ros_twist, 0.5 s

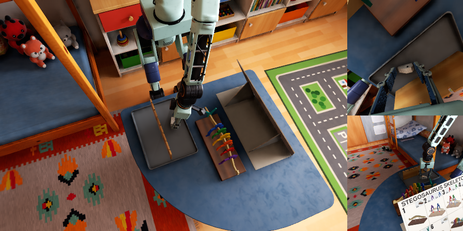R 466 -131 42, -7 -18 -98, 91 -42 1, 59. Base. Camera 824 -275 949, -38 15 -91, 35 94 0

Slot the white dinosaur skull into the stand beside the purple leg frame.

twist: {linear: {x: 0.000, y: -0.004, z: 0.034}, angular: {x: -0.02, y: 0.03, z: -0.84}}
gripper: {position: 0.036}
cmd_vel: {linear: {x: 0.000, y: 0.000}, angular: {z: 0.000}}
